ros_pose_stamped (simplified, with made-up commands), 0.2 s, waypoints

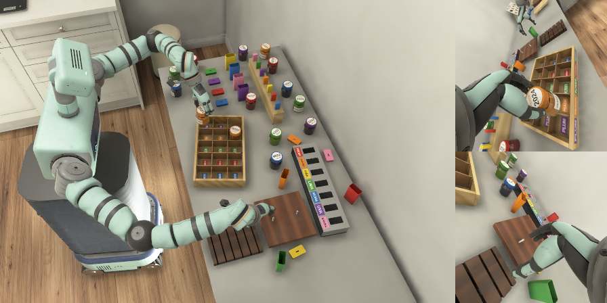R 674 -359 983, 0 0 -100, 87 50 0, 72, tips 12 -3 105, 18 81 105, 3 82 105. L 511 92 1035, -1 1 -100, -64 77 1, 39, tips 13 -13 104, 18 -65 105, 3 -64 105. Base. Camera 520 -878 2158, 5 56 -82, 100 -9 0
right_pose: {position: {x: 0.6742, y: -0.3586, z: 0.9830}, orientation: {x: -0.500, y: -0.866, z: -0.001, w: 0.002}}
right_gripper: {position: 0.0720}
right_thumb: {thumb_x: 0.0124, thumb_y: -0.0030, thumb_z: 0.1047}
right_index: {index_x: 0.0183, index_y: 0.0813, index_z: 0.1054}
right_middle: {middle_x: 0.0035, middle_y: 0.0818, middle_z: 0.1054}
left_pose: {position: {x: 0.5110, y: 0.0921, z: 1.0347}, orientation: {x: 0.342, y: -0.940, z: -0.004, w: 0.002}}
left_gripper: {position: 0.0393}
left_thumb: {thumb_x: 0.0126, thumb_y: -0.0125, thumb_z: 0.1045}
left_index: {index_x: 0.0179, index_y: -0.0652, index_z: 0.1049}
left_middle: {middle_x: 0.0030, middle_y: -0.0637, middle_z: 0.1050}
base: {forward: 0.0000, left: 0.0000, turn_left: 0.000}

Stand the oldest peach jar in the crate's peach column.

right_pose: {position: {x: 0.6738, y: -0.3588, z: 0.9832}, orientation: {x: -0.499, y: -0.866, z: -0.001, w: 0.002}}
right_gripper: {position: 0.0721}
right_thumb: {thumb_x: 0.0125, thumb_y: -0.0029, thumb_z: 0.1047}
right_index: {index_x: 0.0182, index_y: 0.0815, index_z: 0.1054}
right_middle: {middle_x: 0.0036, middle_y: 0.0821, middle_z: 0.1053}
left_pose: {position: {x: 0.5170, y: 0.0749, z: 1.0210}, orientation: {x: 0.342, y: -0.940, z: 0.000, w: 0.000}}
left_gripper: {position: 0.0247}
left_thumb: {thumb_x: 0.0140, thumb_y: -0.0340, thumb_z: 0.0998}
left_index: {index_x: 0.0175, index_y: -0.0532, index_z: 0.1029}
left_middle: {middle_x: 0.0032, middle_y: -0.0556, middle_z: 0.1031}
base: {forward: 0.0001, left: -0.0002, turn_left: 0.000}
